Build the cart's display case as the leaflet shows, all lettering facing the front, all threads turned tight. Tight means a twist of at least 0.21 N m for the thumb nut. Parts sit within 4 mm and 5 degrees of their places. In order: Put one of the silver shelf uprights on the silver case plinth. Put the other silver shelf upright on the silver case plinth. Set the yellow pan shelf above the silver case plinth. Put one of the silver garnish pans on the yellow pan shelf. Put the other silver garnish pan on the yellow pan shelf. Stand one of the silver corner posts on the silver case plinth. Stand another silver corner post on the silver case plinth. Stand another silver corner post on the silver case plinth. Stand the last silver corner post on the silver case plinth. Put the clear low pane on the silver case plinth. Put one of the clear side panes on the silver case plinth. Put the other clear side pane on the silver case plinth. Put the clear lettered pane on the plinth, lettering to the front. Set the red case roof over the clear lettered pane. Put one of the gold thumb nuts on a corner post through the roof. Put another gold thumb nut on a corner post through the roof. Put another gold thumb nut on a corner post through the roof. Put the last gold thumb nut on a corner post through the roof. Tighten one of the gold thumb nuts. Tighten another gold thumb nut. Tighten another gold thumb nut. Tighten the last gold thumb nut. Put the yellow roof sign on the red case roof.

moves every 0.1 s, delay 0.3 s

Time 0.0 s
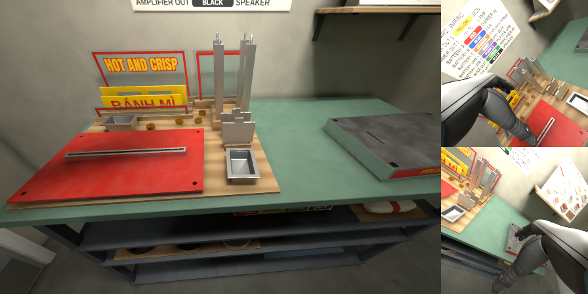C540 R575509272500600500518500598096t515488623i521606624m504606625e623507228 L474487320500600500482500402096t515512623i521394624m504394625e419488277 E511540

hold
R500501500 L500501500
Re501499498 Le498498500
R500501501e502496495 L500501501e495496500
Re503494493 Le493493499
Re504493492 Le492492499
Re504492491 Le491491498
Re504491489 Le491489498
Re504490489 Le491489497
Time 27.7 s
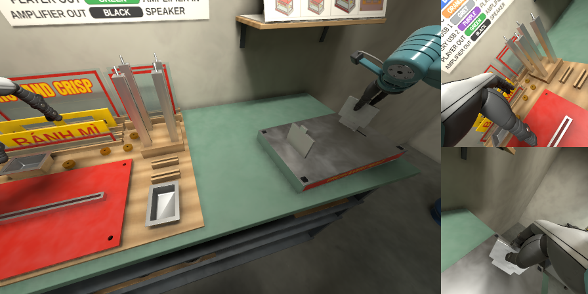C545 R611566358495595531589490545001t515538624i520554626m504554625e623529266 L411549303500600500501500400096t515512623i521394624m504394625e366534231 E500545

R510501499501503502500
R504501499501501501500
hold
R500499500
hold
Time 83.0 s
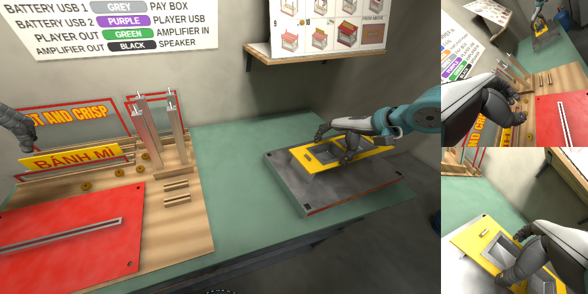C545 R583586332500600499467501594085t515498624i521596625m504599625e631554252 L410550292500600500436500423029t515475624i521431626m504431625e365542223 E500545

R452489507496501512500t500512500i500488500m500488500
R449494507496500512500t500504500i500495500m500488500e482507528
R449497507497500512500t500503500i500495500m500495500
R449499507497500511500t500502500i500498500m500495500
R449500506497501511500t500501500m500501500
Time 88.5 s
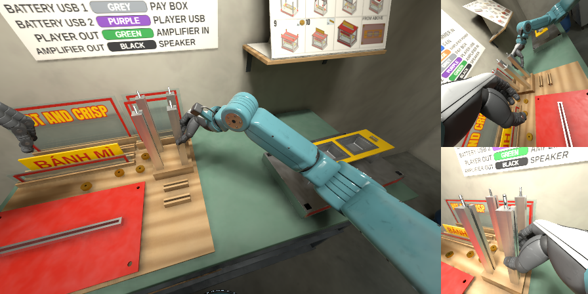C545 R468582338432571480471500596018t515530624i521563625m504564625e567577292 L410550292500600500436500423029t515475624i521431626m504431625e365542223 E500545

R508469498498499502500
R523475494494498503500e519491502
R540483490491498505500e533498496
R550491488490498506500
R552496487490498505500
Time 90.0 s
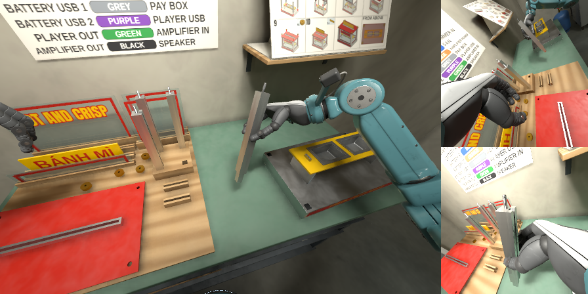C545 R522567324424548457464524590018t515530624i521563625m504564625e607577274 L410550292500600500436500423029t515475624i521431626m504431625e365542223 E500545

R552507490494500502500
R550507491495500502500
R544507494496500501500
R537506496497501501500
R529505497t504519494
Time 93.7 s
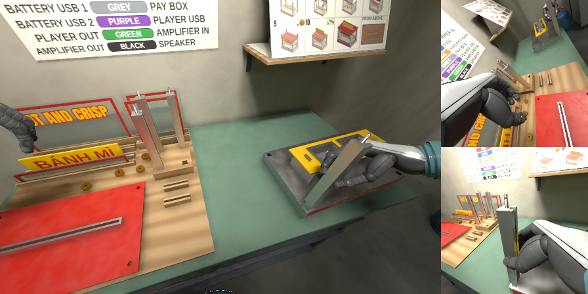C545 R563575299433571478468500595018t516529624i522563625m504563625e631572227 L410550292500600500436500423029t515475624i521431626m504431625e365542223 E500545

R500506499
R499512498501500499500
R499515498
R499514498501499499500t501515496i499490497m500496498
Rt500505499i500497499m500498499
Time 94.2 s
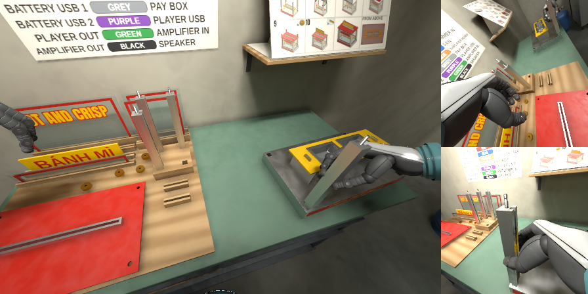C545 R563577299433571478468500595018t516529624i522563625m504563625e631573227 L410550292500600500436500423029t515475624i521431626m504431625e365542223 E500545

R500502500t500499500i500501500m500501500
R500501500t500499500i500501500m500501500
Rt500498500i500502500m500502500
Rt500498500i500502500m500502500
Rt500494500i500506500m500506500
Ri500507500m500506500
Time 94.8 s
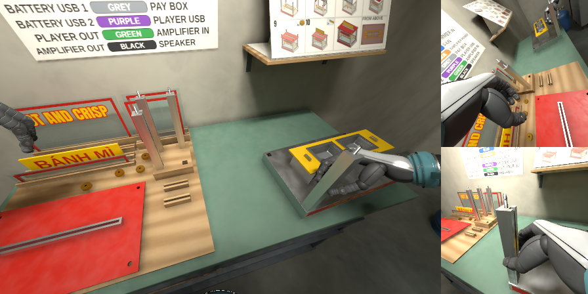C545 R562581298434572478467499595022t516528624i522565625m504565625e629576225 L410550292500600500436500423029t515475624i521431626m504431625e365542223 E500545

Rt499496500m500505500
hold
hold
hold
R502498500
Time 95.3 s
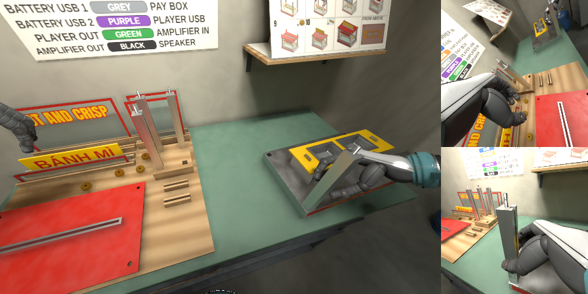C545 R562582298434572478467499595034t516522624i522572625m504571625e629576225 L410550292500600500436500423029t515475624i521431626m504431625e365542223 E500545

R511489503
R519480506
R515484505e499503508
Re491518509
Re487525510
Re485525511
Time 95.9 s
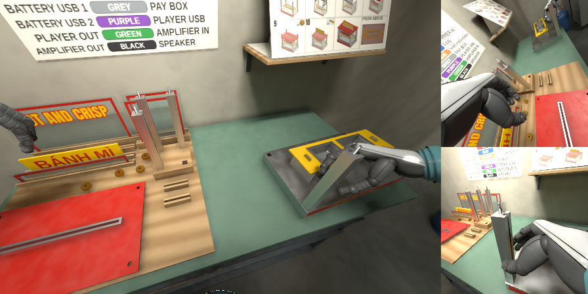C545 R566577299434572478467499595035t515522624i522573625m504572625e630574226 L410550292500600500436500423029t515475624i521431626m504431625e365542223 E500545

R505490502500500500500t500496500i499504500m500504500e492513513
R513473505501501501500
R513459505502502502500t500496500m500504500
R506451501502502503500i500501500
R492452496503502504500
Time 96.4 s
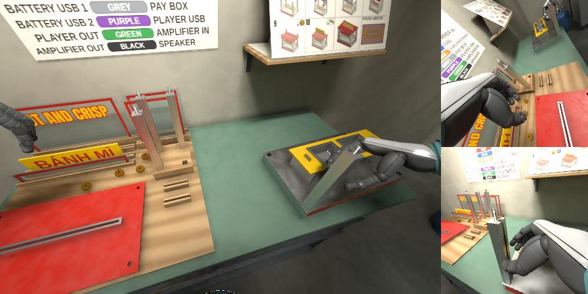C545 R569574300434572478468499595036t515521624i521573625m504573625e624583232 L410550292500600500436500423029t515475624i521431626m504431625e365542223 E500545

R477458491503502505500
R463472493504502505500
R454488499504502504500
R449502506504503503500
R449510511504504503500e501490515
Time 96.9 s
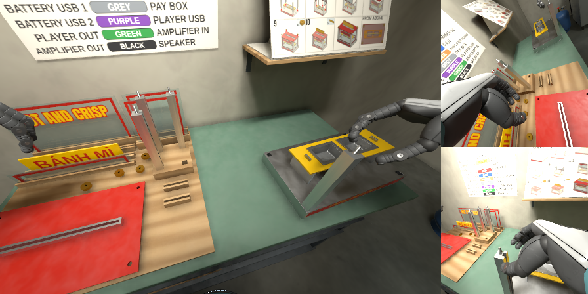C545 R567551300429569484471493596044t515518624i521576626m504576625e630572238 L410550292500600500436500423029t515475624i521431626m504431625e365542223 E500545

R450514512504505503500e495498523
R451517513503505503500e486509533
R450518513502505502500e476521542
R450519515501506501500e465528548
R450517516501505500500
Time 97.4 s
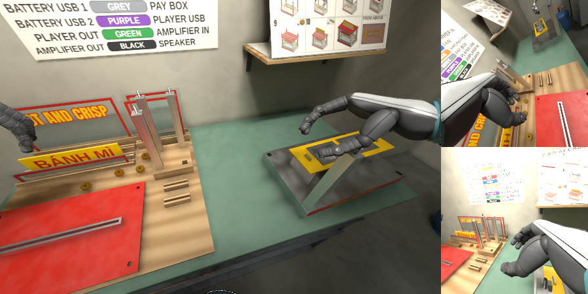C545 R542551303425566493478485596044t515517624i521576626m504577625e630566245 L410550292500600500436500423029t515475624i521431626m504431625e365542223 E500545

R449513515502504499500
R451511519502503498500
R454510526500501498500
R458510533498499498500
R462510538497498497500
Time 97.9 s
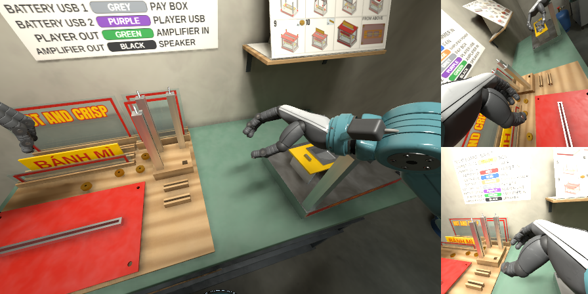C545 R515560310424565501486483597044t515517624i521576626m504577625e611578269 L410550292500600500436500423029t515475624i521431626m504431625e365542223 E500545

R500501503500500500500
hold
hold
hold
hold
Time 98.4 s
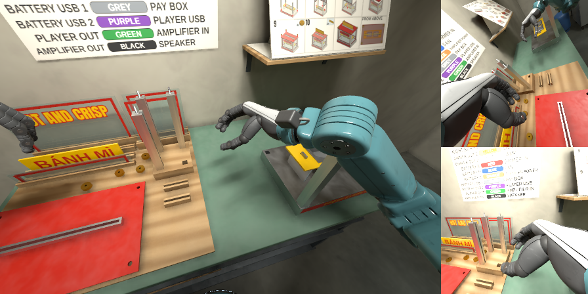C545 R502562318425566500486483598044t515517624i521576626m504577625e598580280 L410550292500600500436500423029t515475624i521431626m504431625e365542223 E500545

hold
R499498501 L500498501
R499493501e496496498 L500492500e500489496
R499486501e494490495 L499486500e500479494
R500479499e494484493 L499481499e500474494
R501475499e495480495 L500475499501500500500e500473496
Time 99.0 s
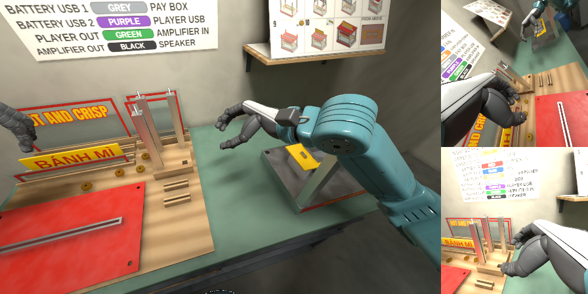C545 R502561318425566501486483598044t515517624i521576626m504577625e597580280 L410549292500600500436500423029t515475624i521431626m504431625e365542223 E500545

R500473500e495478497 L500472500e500473499
R500476500e496479496 L500476500e500475499
R500479500e497480494 L500479500e500476498
R500480500e498480494 L500480500e500476498
R500479500501500500500e498480495 L500479500e500477499
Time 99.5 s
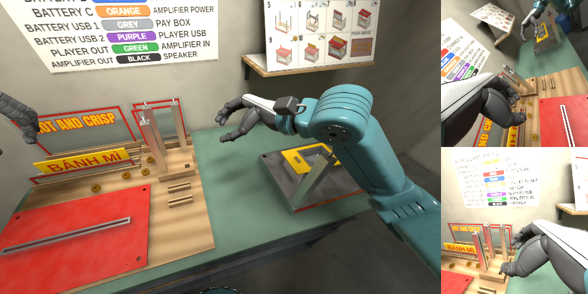C545 R502560323425566501486483598044t515517624i521576626m504577625e594582282 L410548296500600501436501423029t515475624i521431626m504431625e365540226 E500545

R500480500e497481495 L500480500e500478500
R500480501e497481495 L500480501e500478500
R500480501e497480495 L500480501e500478499
R500479500e497479496 L500479500e500478500
R500480500e497480496 L500480500e500479500
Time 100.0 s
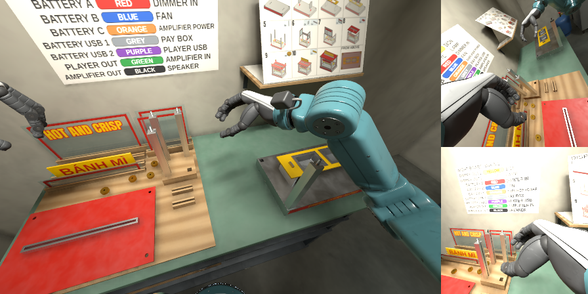C545 R502560327425566501486483597044t515517624i521576626m504577625e593583284 L410548300500600501436501423029t515475624i521431626m504431625e366539229 E500545

R500482500e497481496 L500481500e500479500
R500482501e497482496 L500482501e500480500
R500483501e497483496 L500483501e500481500
R500487501499500500500e497485494 L500486501499500500500e500482499
R500493500e497491494 L500493500e500487498
